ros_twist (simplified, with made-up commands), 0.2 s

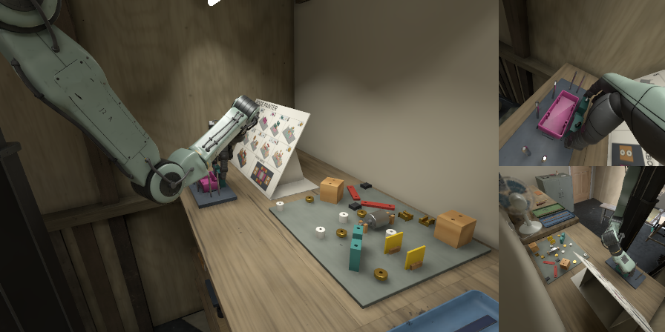R 335 451 901, -22 -8 -97, -29 96 -1, 67, tips 20 0 149, 19 119 150, 8 53 78, -13 51 69. Base. Camera 383 -501 1277, 6 93 -37, 99 -9 -7

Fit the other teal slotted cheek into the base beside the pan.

twist: {linear: {x: 0.000, y: -0.005, z: 0.088}, angular: {x: 0.02, y: 0.01, z: -0.02}}
gripper: {position: 0.072}
thumb: {thumb_x: 0.000, thumb_y: -0.011, thumb_z: 0.000}
index: {index_x: 0.000, index_y: 0.000, index_z: 0.000}
middle: {middle_x: 0.000, middle_y: -0.002, middle_z: 0.022}
ring: {ring_x: 0.000, ring_y: -0.004, ring_z: 0.022}
cmd_vel: {linear: {x: 0.000, y: 0.000}, angular: {z: 0.00}}
